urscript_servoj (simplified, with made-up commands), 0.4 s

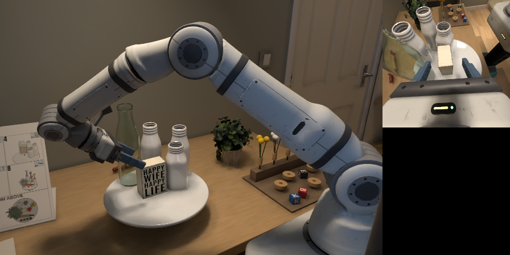R joints -47 49 75 -31 101 -33, 499 298 211, -5 -80 -60, -100 6 0, 79. Torso joints 561. Base. Camera -209 559 591, 79 -49 -37, -53 -85 0
servoj([-0.8136, 0.8473, 1.3058, -0.5484, 1.7574, -0.5766])
rq_move(72)
set_torso([0.561])
set_base([0.000, 0.000, 0.0000])

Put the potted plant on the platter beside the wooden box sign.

servoj([-0.7904, 0.7735, 1.3099, -0.4763, 1.7790, -0.5585])
rq_move(0)
